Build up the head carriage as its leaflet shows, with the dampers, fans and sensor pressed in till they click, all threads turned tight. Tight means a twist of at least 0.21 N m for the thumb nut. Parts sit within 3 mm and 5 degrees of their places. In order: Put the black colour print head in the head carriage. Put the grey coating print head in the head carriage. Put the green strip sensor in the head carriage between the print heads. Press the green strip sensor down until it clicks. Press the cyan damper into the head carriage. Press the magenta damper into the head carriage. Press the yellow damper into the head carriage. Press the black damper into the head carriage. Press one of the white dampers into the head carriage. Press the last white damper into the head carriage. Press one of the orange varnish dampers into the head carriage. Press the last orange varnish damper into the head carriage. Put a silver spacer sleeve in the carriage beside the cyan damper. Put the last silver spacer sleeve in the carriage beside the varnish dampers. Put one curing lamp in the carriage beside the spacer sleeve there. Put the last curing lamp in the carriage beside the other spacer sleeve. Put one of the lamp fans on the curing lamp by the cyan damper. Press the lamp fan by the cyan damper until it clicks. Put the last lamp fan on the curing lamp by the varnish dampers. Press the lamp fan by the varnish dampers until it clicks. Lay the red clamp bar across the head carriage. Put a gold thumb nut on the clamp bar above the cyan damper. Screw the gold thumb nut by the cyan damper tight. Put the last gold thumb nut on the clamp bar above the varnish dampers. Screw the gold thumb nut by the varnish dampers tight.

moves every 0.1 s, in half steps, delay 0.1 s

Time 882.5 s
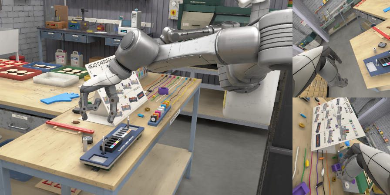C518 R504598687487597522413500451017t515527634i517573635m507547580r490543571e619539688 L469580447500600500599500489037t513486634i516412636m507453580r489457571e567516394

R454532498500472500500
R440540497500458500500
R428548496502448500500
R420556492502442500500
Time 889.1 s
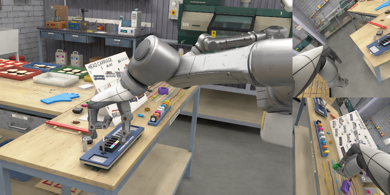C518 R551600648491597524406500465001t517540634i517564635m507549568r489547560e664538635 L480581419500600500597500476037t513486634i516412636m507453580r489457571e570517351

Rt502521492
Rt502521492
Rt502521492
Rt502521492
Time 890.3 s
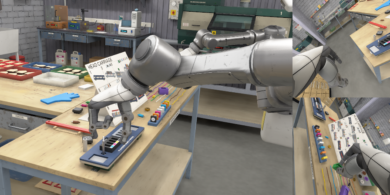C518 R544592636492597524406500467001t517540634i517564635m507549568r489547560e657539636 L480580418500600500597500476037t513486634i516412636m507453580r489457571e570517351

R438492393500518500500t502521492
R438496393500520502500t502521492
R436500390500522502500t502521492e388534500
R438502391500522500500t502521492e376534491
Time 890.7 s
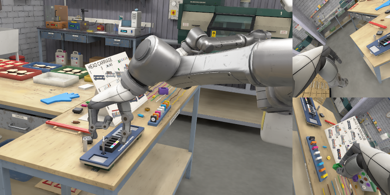C518 R530591614495597525402500480001t517540634i517564635m507549568r489547560e637547638 L480581418500600500597500476037t513486634i516412636m507453580r489457571e570517351

R438504391500522500500t502521492e371534483
R438508393500520502500t502521492
R438510393500520502500t502521492
R438510393500520500500t502521492
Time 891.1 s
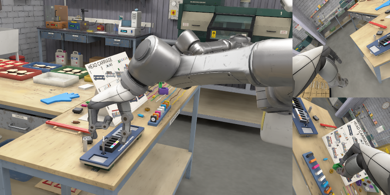C518 R516593592499597526400500496001t517540634i517564635m507549568r489547560e610554632 L480581418500600500597500476037t513486634i516412636m507453580r489457571e570517351

R438512395500520500500t502521492
R439514395500522500500t502521492e378516427
R439516395500522502500t502521492e384512418
R440518393502520502500t502521492e387510406
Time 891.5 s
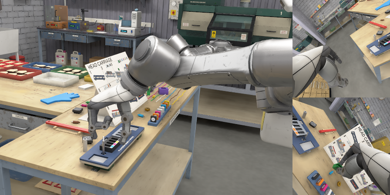C518 R503596569504597525401501512001t517540634i517564635m507549568r489547560e583557618 L480581417500600500597500476037t513486634i516412636m507453580r489457571e570517351

R439520395502520502500t502521492
R439522397500520500500t502521492
R439522397500520502500t502521492
R439526397500520502500t502521492
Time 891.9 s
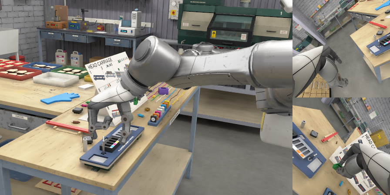C518 R489600547508596525404501527001t517540634i517564635m507549568r489547560e563560595 L480581417500600500597500476037t513486634i516412636m507453580r489457571e571517351

R439530397500520502500t502521492e435510374
R441532399500520502500t502521492e443490371
R443538403500518502500t502521492e455486371
R447544409500512502500t502521492e467500374
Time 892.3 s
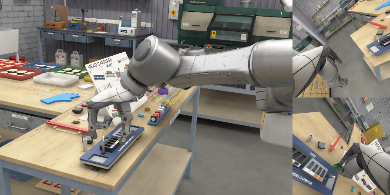C518 R476607525512596524409501541001t517540634i517564635m507549568r489547560e550560568 L480581417500600500597500476037t513486634i516412636m507453580r489457571e570516351

R458546428498506502500t502521492e479514397
R471544450498502504500t502521492
R483536475t502521492
R494526494t502521492e497510478
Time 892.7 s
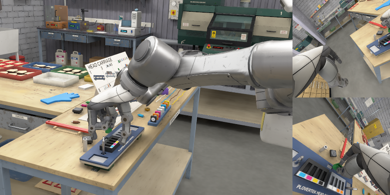C518 R468617511512596524411500545001t517540634i517564635m507549568r489547560e547563552 L480581417500600500597500476037t513486634i516412636m507453580r489457571e570517351

R500516502t502521492e498498492
Rt502521492
Rt502521492
Rt502521492
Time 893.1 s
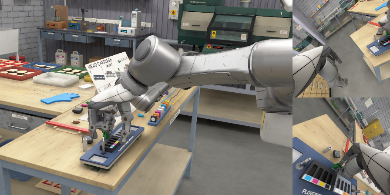C518 R467620510512597523411500545001t517540634i517564635m507549568r489547560e547562551 L480581418500600500597500476037t513486634i516412636m507453580r489457571e570516351

Rt502521492
Rt502521492
Rt502521492
R504498504t502521492
Rt502521492
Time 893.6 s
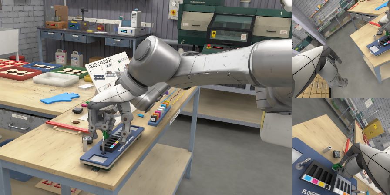C518 R467620510511597523411500545001t517540634i517564635m507549568r489547560e547563552 L480581417500600500597500476037t513486634i516412636m507453580r489457571e570516351

Rt502521492
Rt502521492
Rt501521492
R502498502502498500500t501521492
R504498504504492500500t501521492
R504500504506486502500t501521492
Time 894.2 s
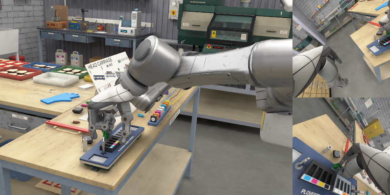C518 R467620511511596524410499544001t517540634i517564635m507549568r489547560e547562552 L480581417500600500597500476037t513486634i516412636m507453580r489457571e570516351

R504504504t501521492
R504506502t501521492
R504508500t501521492
R504508500t501521492
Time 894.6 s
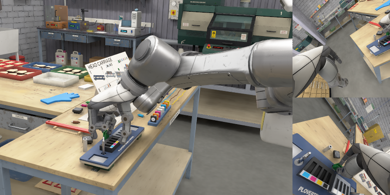C518 R467621512509596527408498539001t517540634i517564635m507549568r489547560e548563554 L480581418500600500597500476037t513486634i516412636m507453580r489457571e570516351

R504506500t501521492
R502504502t501521492
R502502502t501521492
Rt501521492
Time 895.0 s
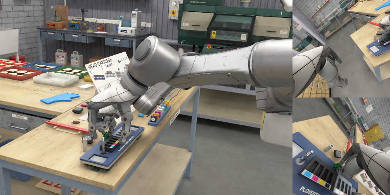C518 R467623511509596527408498539001t517539634i517564635m507549568r489547560e548564553 L480581417500600500597500476037t513486634i516412636m507453580r489457571e570516351

Rt501521492
Rt501521492
Rt500514495i502487495
R502498502t500503499i500497499
R500498502t500499500i500501500
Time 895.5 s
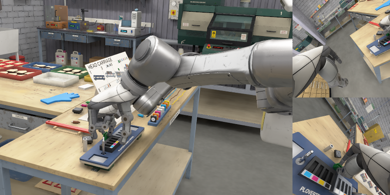C518 R467623511509596527408498539001t517539634i517564635m507549568r489547560e548564553 L480581417500600500597500476037t513486634i516412636m507453580r489457571e570516351

hold
R502498502t500500499i500501500
Ri500501500
Rt500501500
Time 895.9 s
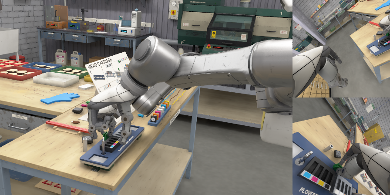C518 R467623512509596527408498539004t516537634i517566635m507549568r489547560e548564553 L480581417500600500597500476037t513486634i516412636m507453580r489457571e570516351

hold
R502494500t500497500i500503500
R502482500t498491500i499508500m500500503r500498504
R504472502496500502500t498487500i499511500m500498507r500497507
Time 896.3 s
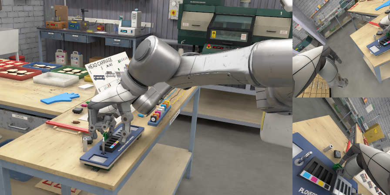C518 R466621511509596527408498539008t516534634i517569635m507549569r489547561e548563553 L480581417500600500597500476037t513486634i516412636m507453580r489457571e570516351

R504472504488500503500t498490500i499508500m500499504r500497508
R500478508480500507500t499495500m500499507r500498507
R487488513476500509500t500499500m500500506
R477496515474500509500r500500503
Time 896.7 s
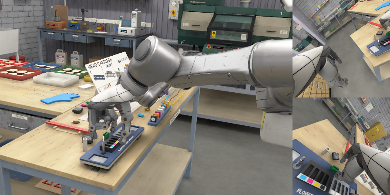C518 R465617512505599515408498539021t514524634i516577635m507547577r489543570e549563561 L480581418500600500597500476037t513486634i516412636m507453580r489457571e570516351

R473500515474500509500
R477500515478500507500m500500501e507512522
R487504509e505508510
R498510504e500504498
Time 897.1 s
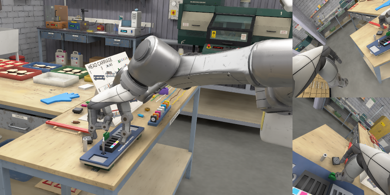C518 R460618514501600500408500539021t514524634i516577635m507547579r489544571e550566565 L480581418500600500597500476037t513486634i516412636m507453580r489457571e571516351

R502516502500500502500e500510496
R500518502
R500520504
R500530504
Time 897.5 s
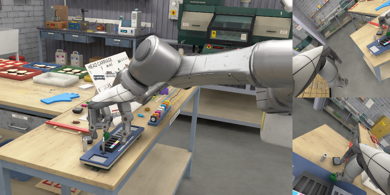C518 R459620514500600500408500539021t514525634i516577635m507547579r489544571e550567565 L481580417500600500597500476037t513486634i516412636m507453580r489457571e570517351

R498538506t500500501
R500542504
R500542504
hold
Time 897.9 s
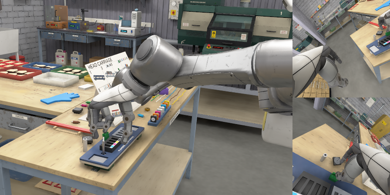C518 R459621515501600499408501539020t515526633i516577635m507547579r489544571e550567564 L481580417500600500597500476037t513486634i516412636m507453580r489457571e570517351

Rt499498502
hold
R504544502t499498502
R506550500t499497502
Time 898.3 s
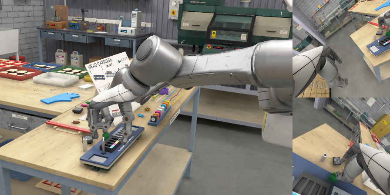C518 R459621515502600499408502539019t515526633i516577635m507547579r489544571e550567564 L481580417500600500597500476037t513486634i516412636m507453580r489457571e570517351

R504554500
R500554502
Rt499494503
R504554500
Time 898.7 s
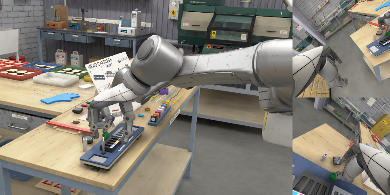C518 R459621515502600499408502539019t515527633i516577635m507547579r489544571e550567563 L481580417499600500597501476037t513486634i516412636m507453580r489457571e570517351

R508554498t499494503
R506554500t498492502
R500554502t498490502
Rt498488502
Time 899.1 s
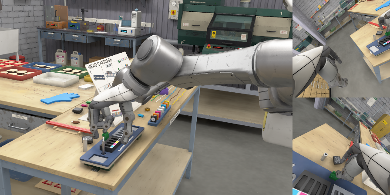C518 R460620514502600499408502539017t515529634i516577635m507547579r489544571e550568564 L481580417500600500597500476037t513486634i516412636m507453580r489457571e570517351

Rt498488502
Rt498488502
Rt498488502
R504554500t498488502
R506556498t498487502
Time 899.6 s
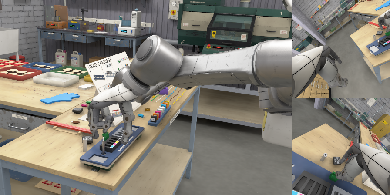C518 R459620514502600499408502539018t515527634i516577635m507547579r489544571e550568564 L481580417500600500597500476037t513486634i516412636m507453580r489457571e570517351

hold
R502556498t497486502
Rt497485502
R508556496
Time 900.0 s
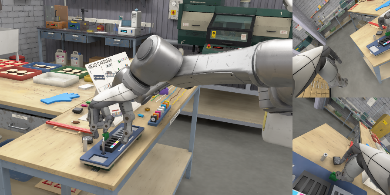C518 R459621514502600499408502539019t515527633i516577635m507547579r489544571e550568563 L481580417500600500597500476037t513486634i516412636m507453580r489457571e570517351

R512554495
R508554496t497485503
R502554498
R500554500
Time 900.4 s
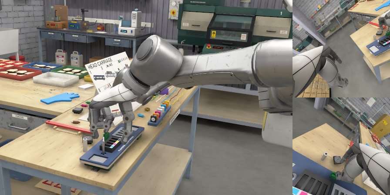C518 R460621514502600499408502539019t515527633i516577635m507547579r489544571e550568564 L481580417500600500597500476037t513486634i516412636m507453580r489457571e570517351

hold
hold
hold
R504522500t497482502i500503501
R504494500e502494508
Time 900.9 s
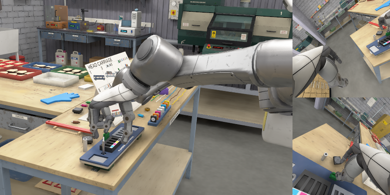C518 R460620514502600499408502539020t515526634i516577635m507547579r489544571e550568564 L481580417500600500597500476037t513486634i516412636m507453580r489457571e570517351

R504476502t497481501i500503500e501482512
R514460507t497483500
R532450530t499497499
R547450557t502510499
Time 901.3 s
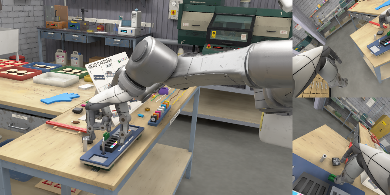C518 R461615515500600500408500539039t511508635i516580635m507547580r489544571e551564570 L480581417500600500597500476037t513486634i516412636m507453580r489457571e571517351

R558464585t502513499e535488596
R565474604e546488609
R572484612e558492613
R576488612
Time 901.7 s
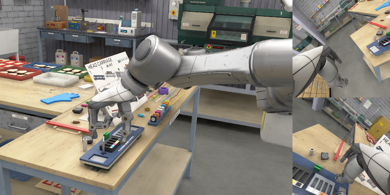C518 R473608533499600500408499539027t514520634i516580635m507547580r489544571e561561592 L480580418500600500597500476037t513486634i516412636m507453580r489457571e570517351

R578494612500498498500t500501500
R578498612
R576504612e587496591
R574508612
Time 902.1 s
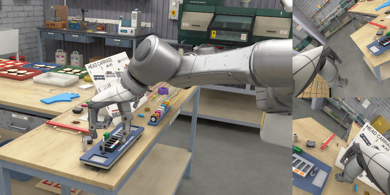C518 R489607556499600500408499538026t514521634i516580635m507547580r489544571e579562613 L480580417500600500597500476037t513486634i516412636m507453580r489457571e571517351

R574510612
R576512612
R576514612e607492562
R576520610500500498500e609488554
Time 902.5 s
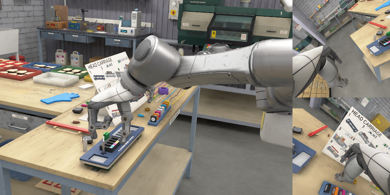C518 R504609579499600500408499538026t514521634i516580635m507547580r489544571e601561628 L480581418500600500597500476037t513486634i516412636m507453580r489457571e571517351

R574522608
R572526608
R569532602
R559538587
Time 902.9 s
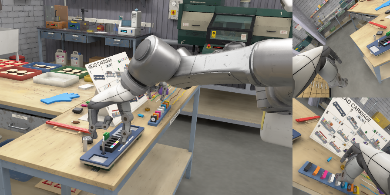C518 R519614602500600500407500538026t514521634i516580635m507547580r489544571e624560636 L480581418500600500597500476037t513486634i516412636m507453580r489457571e571517351

R541540558
R522536531
R509522513
hold
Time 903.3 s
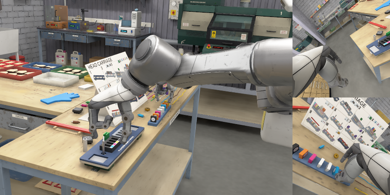C518 R527622613500600500408500538026t514521634i516580635m507547580r489544571e633562638 L480580418500600500597500476037t513486634i516412636m507453580r489457571e570517351

R502500498
Re494494500
hold
hold
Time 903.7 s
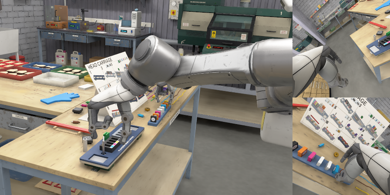C518 R527622613500600500408500538026t514521634i516580635m507547580r489544571e633561638 L480580418500600500597500476037t513486634i516412636m507453580r489457571e570517351

hold
hold
R500498498
hold
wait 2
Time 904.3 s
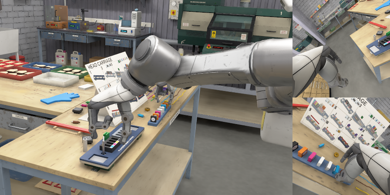C518 R526622612500600500408500538026t514521634i516580635m507547580r489544571e632561638 L480581418500600500597500476037t513486634i516412636m507453580r489457571e570517351

R502510500t500504500i500497500
R504522500t501505500i500495500
R504526502500502500500t501505500
R504520502t501505500i500495500
R502510500t501504500i500496500
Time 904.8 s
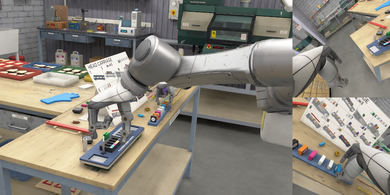C518 R527627613500600500408500539019t514526634i516576635m507547580r489544571e632564637 L480581418500600500597500476037t513486634i516412636m507453580r489457571e570517351

Rt501504500i500496500
Rt501504500i500495500
Rt501504500
Rt501504500i500495500
